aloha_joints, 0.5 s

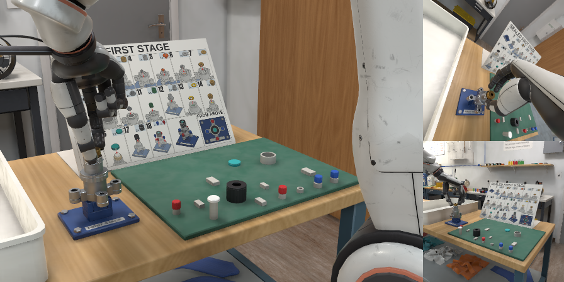R joints -16 4 109 -59 56 51, 623 53 143, -2 -14 -99, 89 -45 5, 33, tips 21 40 176, 34 94 178, 9 93 178, -14 58 86, -31 57 78. Torso joints 448. Base. Camera -97 340 406, 75 -57 -32, -61 -80 0
[-0.288, 0.076, 1.910, -1.027, 0.983, 0.890, 0.24, 0.021, 0.040, 0.176, 0.034, 0.094, 0.178, 0.009, 0.093, 0.178, -0.014, 0.058, 0.086, -0.031, 0.057, 0.078, 0.448, 0.000, 0.000, 0.000]

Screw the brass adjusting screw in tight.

[-0.126, -0.038, 2.040, -0.447, 0.524, 0.121, 0.25, 0.021, 0.039, 0.176, 0.034, 0.094, 0.178, 0.009, 0.094, 0.178, -0.014, 0.057, 0.093, -0.030, 0.056, 0.084, 0.448, 0.000, 0.000, 0.000]
